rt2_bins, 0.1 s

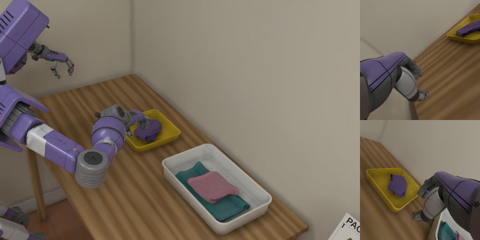R 514 -255 963, 26 6 -96, 94 23 27, 45, tips 15 17 124, 21 77 125, 4 77 125, -13 78 122. L 533 314 972, 16 -6 -98, -92 34 -17, 41, tips 15 -19 124, 21 -74 126, 4 -75 125, -12 -75 122. Base. Camera -404 -1393 2022, 59 57 -57, 72 -69 5

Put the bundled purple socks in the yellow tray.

0 125 125 130 127 132 130 134 128 128 128 128 128 128 128 128 128 128 128 128 128 128 128 128 128 128 146 128 128 128 128 128 128 128 128 128 128 128 128 128 128 128
